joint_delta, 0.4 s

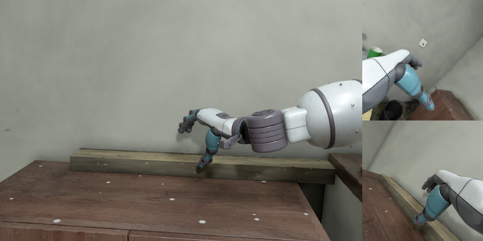R joints -47 59 62 118 -10 -55 101, 453 -852 102, 39 -55 -74, 39 -63 67, 95, tips 19 2 154, 30 117 155, 5 117 155. L joints 72 13 -10 96 70 -63 38, 846 0 264, -6 -95 -30, -98 11 -17, 119, tips 21 13 152, 30 -130 154, 6 -130 154. Torso joints 357. Camera 517 135 374, -3 -98 -20, -100 2 2

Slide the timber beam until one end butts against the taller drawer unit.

R522482573577593444388515t503490500i499507500m500508500 L501500500500500500501500 T499
